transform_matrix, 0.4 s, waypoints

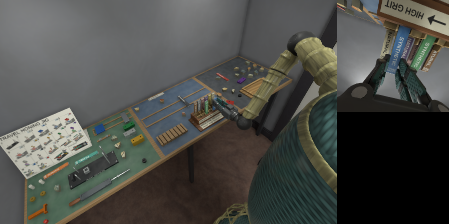R 664 -354 151, 99 -11 3, 11 99 0, 24. Base. Camera 135 365 954, 60 -37 -71, -61 -78 -11
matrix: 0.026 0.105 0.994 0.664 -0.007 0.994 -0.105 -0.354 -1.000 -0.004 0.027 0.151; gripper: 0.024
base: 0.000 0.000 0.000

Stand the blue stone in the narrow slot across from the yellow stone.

matrix: 0.001 0.105 0.994 0.665 -0.002 0.994 -0.105 -0.355 -1.000 -0.002 0.001 0.150; gripper: 0.016
base: 0.000 0.000 -0.001
